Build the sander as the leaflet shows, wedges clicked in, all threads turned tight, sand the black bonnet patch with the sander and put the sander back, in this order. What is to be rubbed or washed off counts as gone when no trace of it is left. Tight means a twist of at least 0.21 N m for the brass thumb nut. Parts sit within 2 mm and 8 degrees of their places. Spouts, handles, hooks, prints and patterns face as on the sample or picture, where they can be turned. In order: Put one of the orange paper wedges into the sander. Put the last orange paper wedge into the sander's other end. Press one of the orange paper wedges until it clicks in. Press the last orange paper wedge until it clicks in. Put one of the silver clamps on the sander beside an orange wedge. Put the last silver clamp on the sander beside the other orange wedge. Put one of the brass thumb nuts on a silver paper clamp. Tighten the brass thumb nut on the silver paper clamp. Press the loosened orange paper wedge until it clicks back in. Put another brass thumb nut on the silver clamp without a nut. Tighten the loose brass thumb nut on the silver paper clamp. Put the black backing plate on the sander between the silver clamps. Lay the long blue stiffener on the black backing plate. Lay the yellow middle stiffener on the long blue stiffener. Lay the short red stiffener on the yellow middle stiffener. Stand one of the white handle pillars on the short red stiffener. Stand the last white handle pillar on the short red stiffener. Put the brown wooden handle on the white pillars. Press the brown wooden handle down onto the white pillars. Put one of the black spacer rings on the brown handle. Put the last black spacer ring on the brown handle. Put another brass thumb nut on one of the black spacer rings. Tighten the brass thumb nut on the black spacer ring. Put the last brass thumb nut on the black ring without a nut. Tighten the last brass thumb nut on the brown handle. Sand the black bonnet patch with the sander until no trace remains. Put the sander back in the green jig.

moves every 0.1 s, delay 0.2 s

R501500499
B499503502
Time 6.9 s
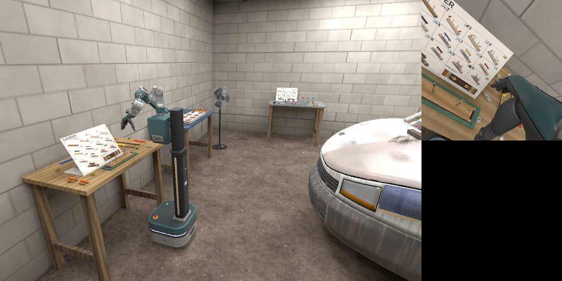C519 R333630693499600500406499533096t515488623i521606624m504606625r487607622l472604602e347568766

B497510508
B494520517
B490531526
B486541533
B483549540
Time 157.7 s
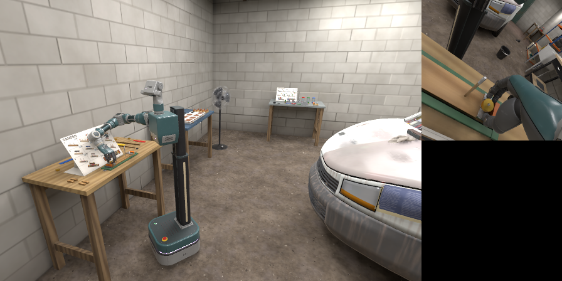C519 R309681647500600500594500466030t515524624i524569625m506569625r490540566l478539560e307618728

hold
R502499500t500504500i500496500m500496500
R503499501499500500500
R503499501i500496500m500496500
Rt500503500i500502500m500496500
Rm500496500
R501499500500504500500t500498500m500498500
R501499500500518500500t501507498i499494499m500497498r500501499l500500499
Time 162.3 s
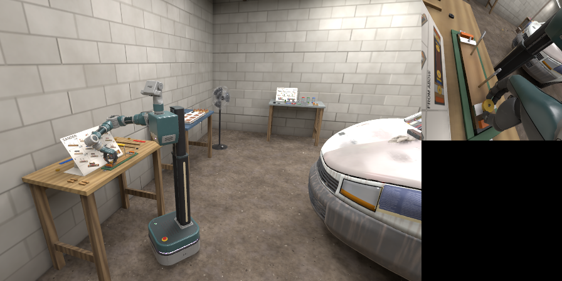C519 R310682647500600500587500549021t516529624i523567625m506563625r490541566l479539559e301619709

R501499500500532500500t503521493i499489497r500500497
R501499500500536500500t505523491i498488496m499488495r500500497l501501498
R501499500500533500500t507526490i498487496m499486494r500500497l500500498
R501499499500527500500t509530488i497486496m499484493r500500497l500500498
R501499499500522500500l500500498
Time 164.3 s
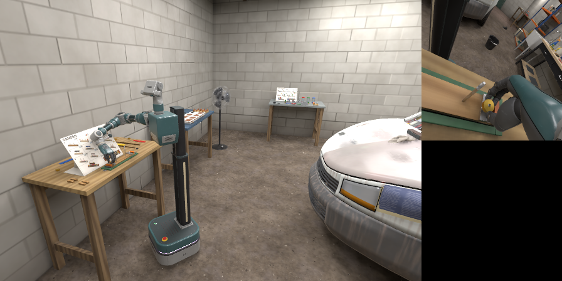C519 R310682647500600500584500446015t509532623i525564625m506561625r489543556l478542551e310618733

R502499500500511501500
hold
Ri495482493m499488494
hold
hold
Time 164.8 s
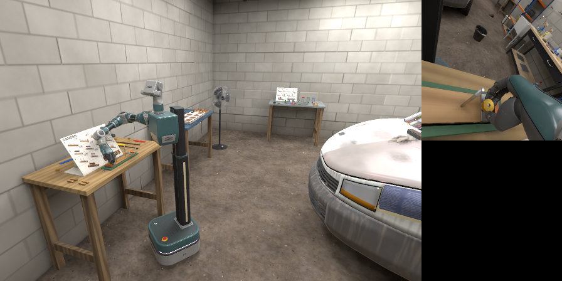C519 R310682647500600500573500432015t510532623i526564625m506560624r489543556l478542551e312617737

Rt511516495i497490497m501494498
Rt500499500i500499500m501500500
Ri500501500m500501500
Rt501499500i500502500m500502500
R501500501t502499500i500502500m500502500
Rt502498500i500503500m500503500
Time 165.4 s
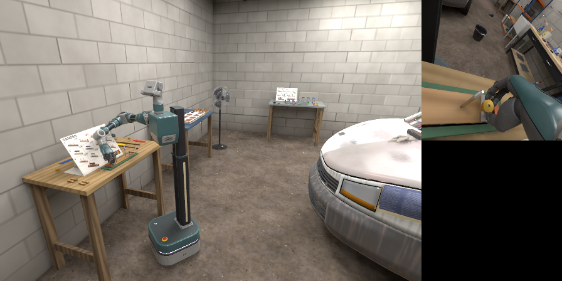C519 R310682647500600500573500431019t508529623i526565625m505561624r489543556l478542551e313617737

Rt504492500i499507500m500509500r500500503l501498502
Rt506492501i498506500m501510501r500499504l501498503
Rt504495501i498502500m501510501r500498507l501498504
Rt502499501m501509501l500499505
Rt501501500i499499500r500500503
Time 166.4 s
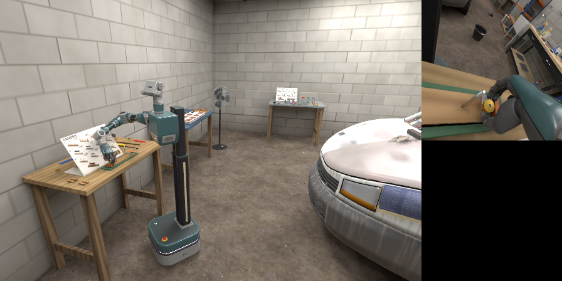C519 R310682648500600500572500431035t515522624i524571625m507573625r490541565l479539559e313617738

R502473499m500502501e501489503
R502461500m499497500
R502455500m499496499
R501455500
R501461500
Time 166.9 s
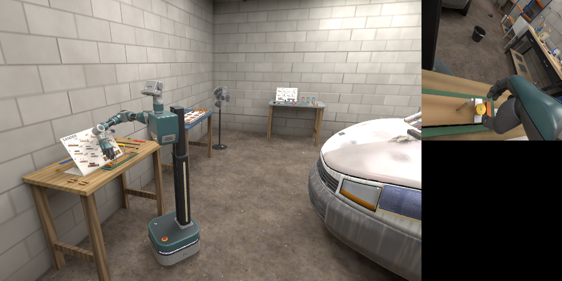C519 R310670647499600500572500431036t515522624i524571625m506574626r490541566l479539560e313614739

R501470499m500499500
R502482499
R502491499
hold
hold
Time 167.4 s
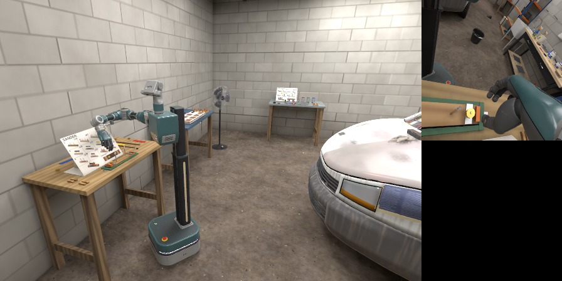C519 R310655647500600500572500431034t515522624i524571625m506572625r490541566l479539560e313610739

hold
Rt505502500i500504501m500501500
Rt529516498i501520500m500513503r500499504l500500501
Rt548536485i502545492m500541502r499509534l500500514
Rt545553469i503558477m499558492r494551553l492521540
Rt518560457i501545476m498558478r493595529l482563537
Rt493548463i501524482r495586499l480579508
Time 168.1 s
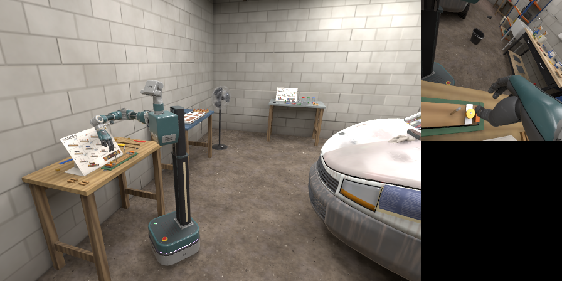C519 R310655647500600500572500431040t545537622i525595625m506590629r489539578l479538564e313610739

Rt486526480i500510490m499515489r498547482l487555488
R501500500t491507496i499501499m500502498r500511492l496520488
Rt498493507i493479518m499482511r500494504l499502498
Rt494479513i490446529m499429514r502458516l502483510
Rt484466511i493420522m501404480r505416497l512441507
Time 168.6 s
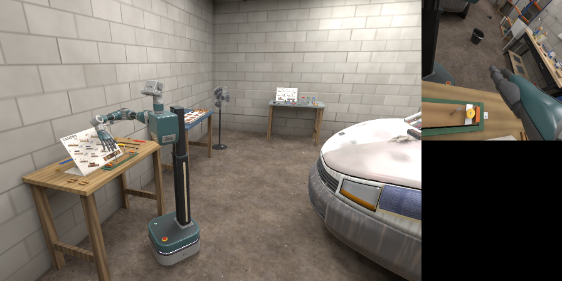C519 R310655647500600500572500431028t559601575i526641599m504647608r483638604l458617591e313610739

Rt471458500i498432506m503428456r506418460l518428481
Rt473464493m502470456r505452451l514448458
Rt481477496i501486497l510482465
Rt491490496i500496499m500498493
Rm500500498r500500494l501500495
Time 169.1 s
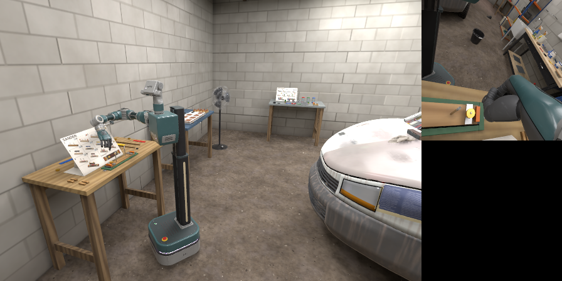C519 R310655648500600500572500431000t531555585i517553626m506545581r489541579l475541576e313610739

R501503499500502499500t498498498
R500509497499506499500i500499500
R499517495498511498500t499499499
R498524493497516497500
R498528492497518496500
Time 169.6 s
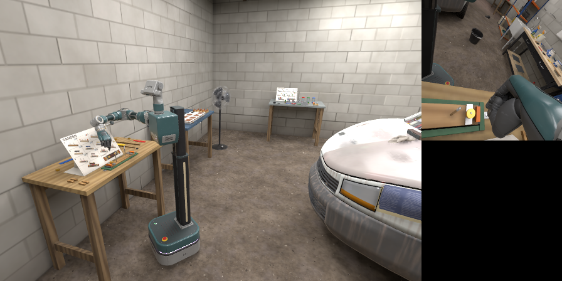C519 R309656647501600499570499428000t521544581i517549625m506544575r490540566l478539559e313610739

R498530491497519496500e506504509
R497529491497520497500
R497528492497520497500
R498526493497516497500
R499522495497512498500
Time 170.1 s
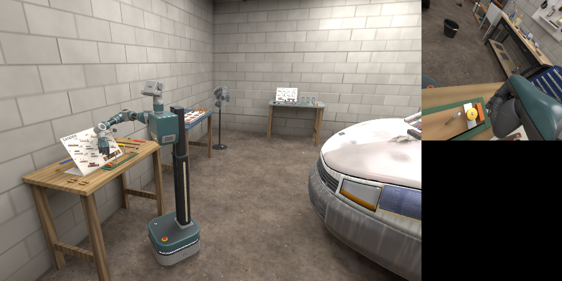C519 R308670643506600494545492411000t521544580i517547624m506544575r490540566l478539559e316613743

R500518496498508499500
R501514498
R501511499
R501510500
R501511500
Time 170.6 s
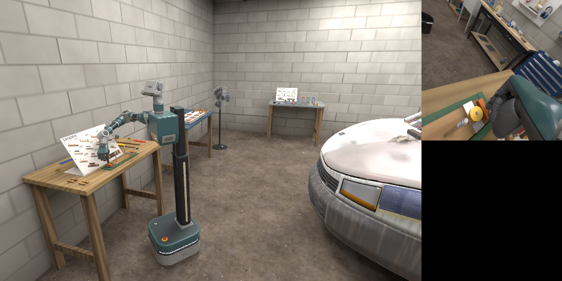C519 R307681641508599488527487405000t521544580i517547624m506544575r490540566l478539559e317616744

R501514501
R501515501
R501516502
hold
hold
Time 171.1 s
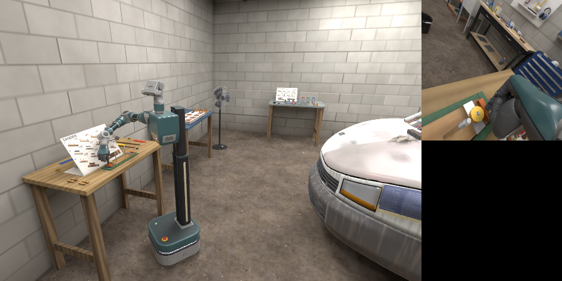C519 R307682640507599487527485405000t521544580i518545623m506544575r490540566l478539559e317617743

R501507502
R501498502
R501487501502499501500i499504501
R502474500503500502500i499504501
R503463499504500503500i500502501
R503458499505500504500
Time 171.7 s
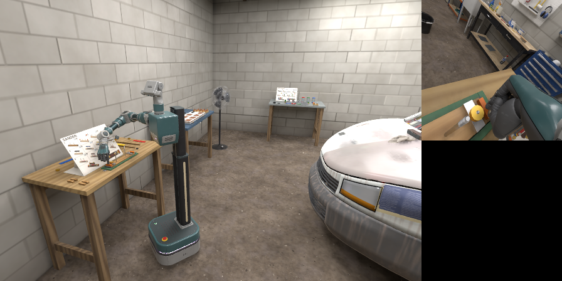C519 R306681641508599488527487405000t521544580i517547624m506544575r490540566l478539559e317617744

R502457499506500504500i500501500e497485497
R502459499506500503500e496484496
R502467498505500503500
R502477499504500502500i500498500
R502488499
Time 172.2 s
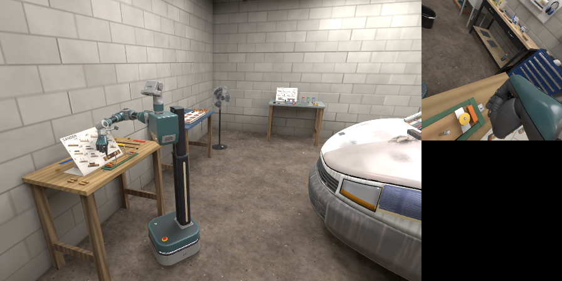C519 R307661641502600497527496404000t521544580i517548624m506544575r490540566l478539559e316610743

Ri500499500
Ri500501500
R501500500
hold
R501494500i500502501
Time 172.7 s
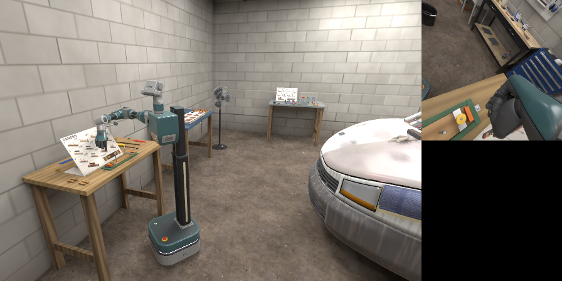C519 R307655640501600500527500404000t521544580i517547624m506544575r490540566l478539559e315608742

R502485500i500502501
R502473499
R502462499
R501454499500499501500
R501450500
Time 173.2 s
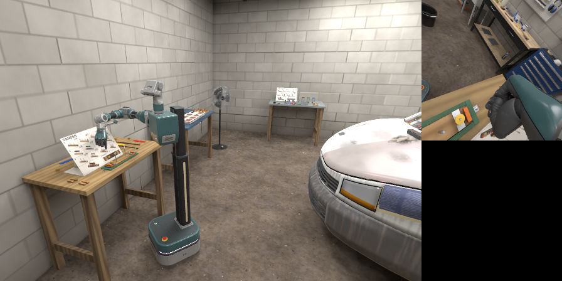C519 R307649641501600500527500404000t521544580i518547624m506544575r490540566l478539559e315607742

R502449500e497485494
R502449499e497481493
R502451499e496482490
R502455499
R501463500
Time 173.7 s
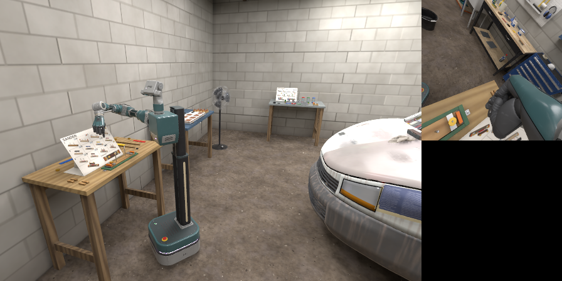C519 R307625641500600500528500404000t521544580i518547624m506544575r490540566l478539559e314600739

R501471500
R502482500
R502491499
hold
hold
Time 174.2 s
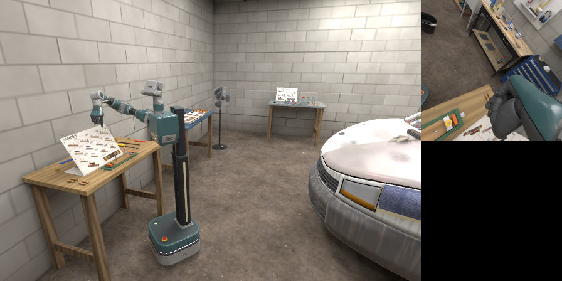C519 R307608641500600500528500404000t521544580i518547624m506544575r490540566l478539559e312594735

hold
R502498500
R502492500e501492502
R502484499e501483502
R502476499e501476502
R502471500e500475500
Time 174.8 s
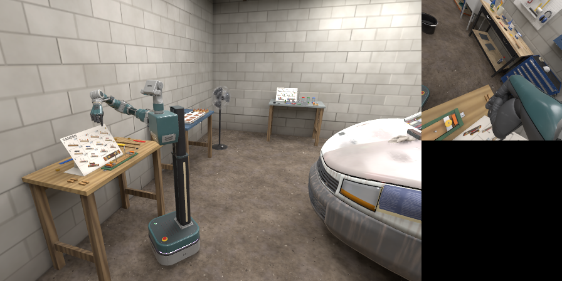C519 R307605641500600500528500404000t521544580i518547624m506544575r490540566l478539559e312593734

R501469500e500474500
R501472499e500475500
R502475499e501476501
R502479500e501480501
R502482500e501483502
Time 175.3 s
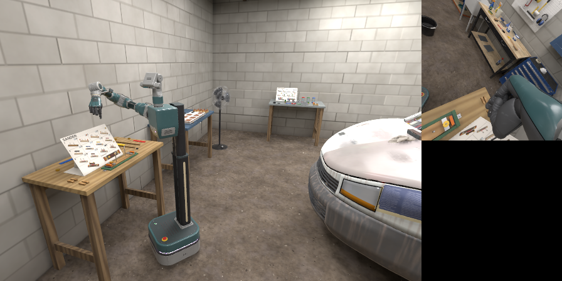C519 R307592640500600500528500404000t521544580i518547624m506544575r490540566l478539559e312580734

R502487500e501485503
Re501490503
hold
hold
hold
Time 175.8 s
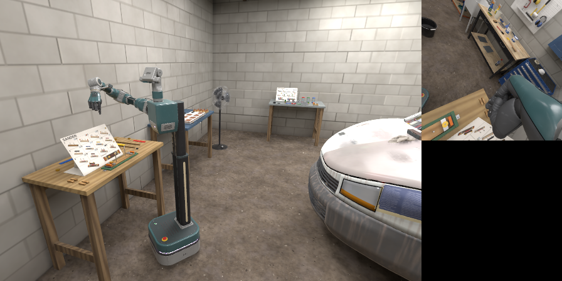C519 R307585641500600500528500404000t521544580i518547624m506544575r490540566l478539559e312571735

hold
hold
B503499501
B510495502
R501499499 B522491503
B533486504
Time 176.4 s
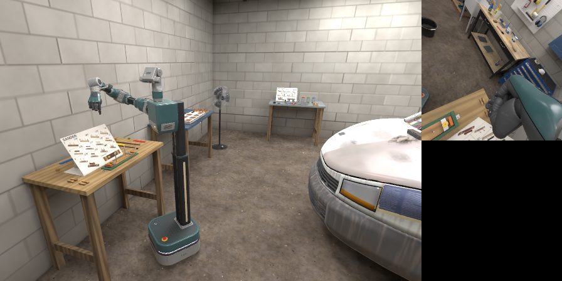C519 R307585640500600500528500404000t521544580i518547624m506544575r490540566l478539559e312571735

B542483506
B548480507
B551479507
B551479507
B548480507
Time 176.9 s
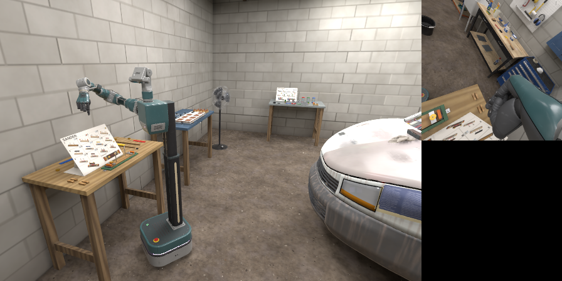C519 R287585635500600500530500404000t521544580i518547624m506544575r490540566l478539559e293571730

B542483506
B534486505
B525490503
B514494502
hold
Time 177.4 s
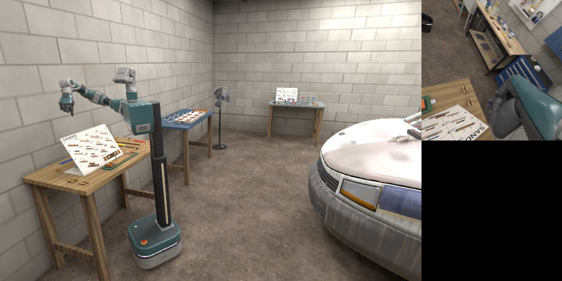C519 R264585628500600500532500405000t521544580i518547624m506544575r490540566l478539559e267571723

hold
hold
hold
hold
hold
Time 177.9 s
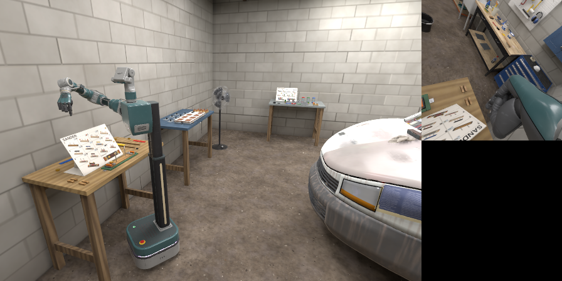C519 R263585628500600500532500405000t521544580i518547624m506544575r490540566l478539559e264571722

hold
hold
hold
hold
Ri499501500
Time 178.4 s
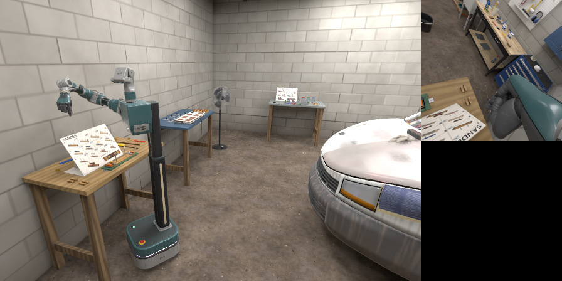C519 R262585627500600500532500405000t521544580i518547624m506544575r490540566l478539559e263571722

Rt500501508i499509503m500500504
Rt498493528i499525505m499504522
Rt496470542i501545503m499527543
Rt495451533i503544499m500552543
Rt496453514i504529497m501551525l501500500
Rt498473500i503516496m501535506
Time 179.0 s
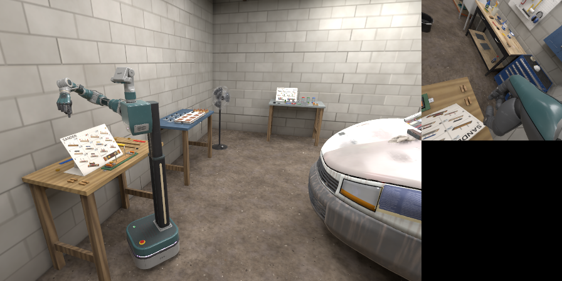C519 R262585627500600500532500405028t518527618i517582629m505558611r490540566l478539559e263571722

Rt499488498i504509498m501517500
hold
hold
hold
R491504497500503500500t500511501i500491501m500494499
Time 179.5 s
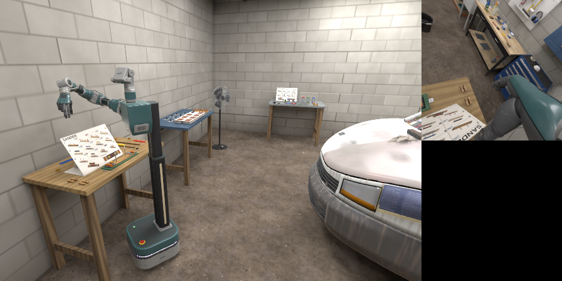C519 R262585627500600500532500405096t515488623i523605624m506606626r490540566l479539559e263571722

R479509494500506500500t500516501i500485501m500489499
R464515491500509500500t500515501i500485501m500489500
R456517489500511500500t500513500i500488500m500488500
R450519487500512500500t500514500i500488500m500488500
R449520487500512501500t500513500i500488500m500488500e493503486
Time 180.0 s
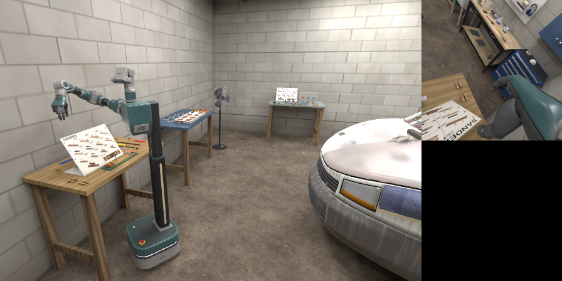C519 R252589625501600500523500403073t515504624i523590625m506595625r490540566l479539559e262573720

R449521487500513501500t500511500i500488500m500488500e493502485
R450521488500513501500t500502500i500495500m500488500e493503484
R453527493500512501500t500502500i500496500m500495500e495508489
R459534500500510501500t500502500m500495500
R471542510500507501500t500503500
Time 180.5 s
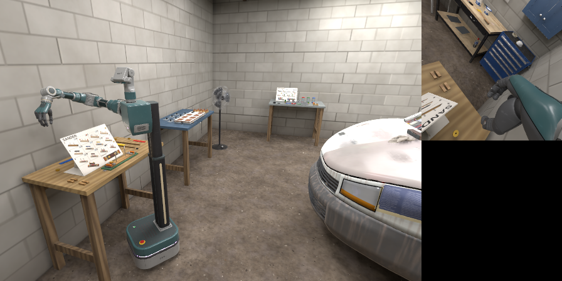C519 R226600619501600500502500400041t515519624i523574625m506575625r490540566l479539559e259574713

R484548518499504501500t501505499i500497499m500496499r500500499
R494552521t500501500i500499500m500499500r500501500
R499554518t500504500i500498500m500498500r500500499e506518516
R503555510t500499501i500501501m500500501r500500501e504515510
R505557503500501500500t500499500i500501500r500500501
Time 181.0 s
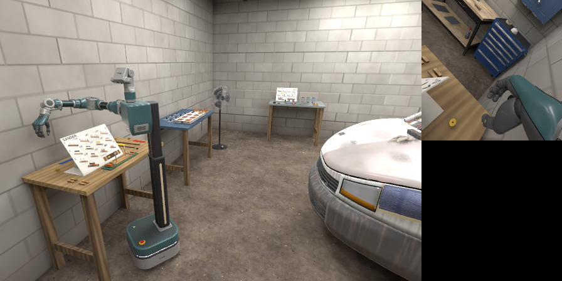C519 R214623626500600500493500400034t515523624i523571625m506572625r490540566l479539559e259583716

R507557499m500501500r500500501
R507555499r500500499
R507551500r500500499
R506546500
R505540500e499512495
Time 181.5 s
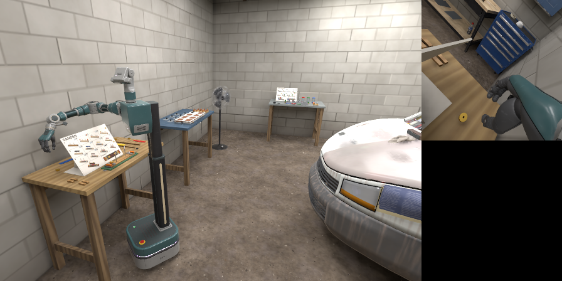C519 R216651628500600500493500400035t515522624i523572625m506572625r490540566l479539559e261591719

R505537500
R505534499
R505534499
R504529499
R504524499
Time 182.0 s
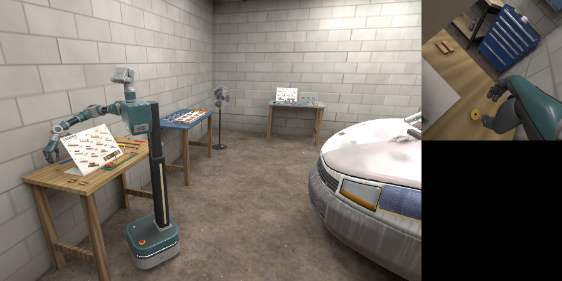C519 R218671628500600500493500400035t515522624i523572625m506572625r490540566l479539559e261598717

R503514500
hold
hold
hold
hold
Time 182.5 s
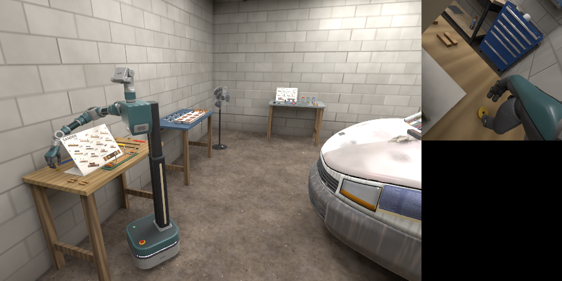C519 R219680628500600500493500400035t515522624i523572625m506572625r490540566l479539559e261603715

hold
R502498500
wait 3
R499506502
R496514503
R497517503
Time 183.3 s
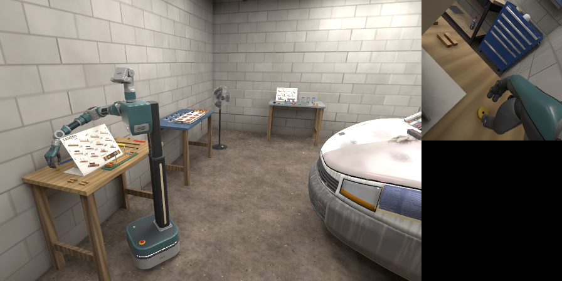C519 R219680628500600500493500400035t515522624i523572625m506572625r490540566l479539559e261602715

R498514502
R500511501
R501509500
R502505500e499500497
hold
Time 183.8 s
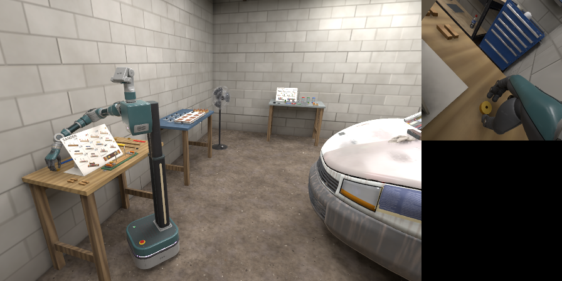C519 R217687629500600500493500400035t515522624i523572625m506572625r490540566l479539559e261606714

hold
R502500499
hold
Rt500504500i500496500m500495500
hold
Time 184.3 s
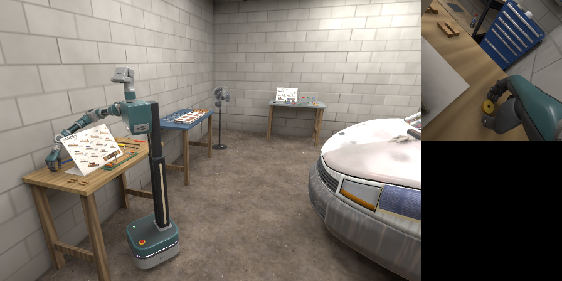C519 R217688629500600500493500400035t515522624i523572625m506572625r490540566l479539559e260606713

Rt500504500i500495500m500495500
Rt500504500i500495500m500495500
Rt500504500i500495500m500495500
Rt500504500i500495500m500495500
Rt500499500i500501500m500495500
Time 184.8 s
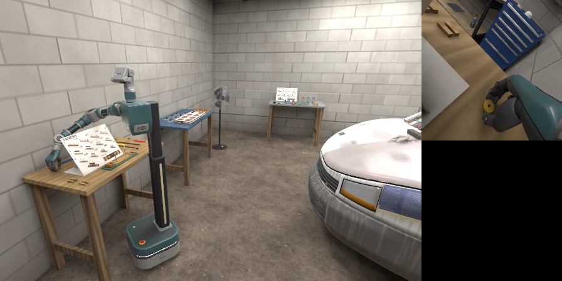C519 R217688629500600500493500400023t515527624i523565625m506564625r490540566l479539559e260606713

Rt500503499i500498499m500499499
Rt501510497i499496498m500498498r500500498l500501499
Rt501512497i499495499m500497498r500500497l501500497
Rr500500497l501500497
Ri500494499r500500497l501501497
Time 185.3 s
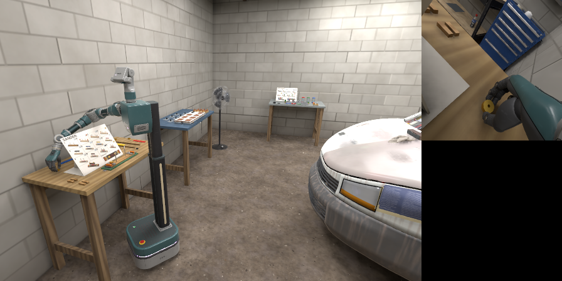C519 R217688629500600500493500400020t515528624i523564625m506562625r490540565l479539559e260606713

Rr500500497l501500498
Rm500496498r500500497l500500498
Ri499494498r500500497l500500498
R502497500t501511497l500500498
R502487500r500501497l500501498
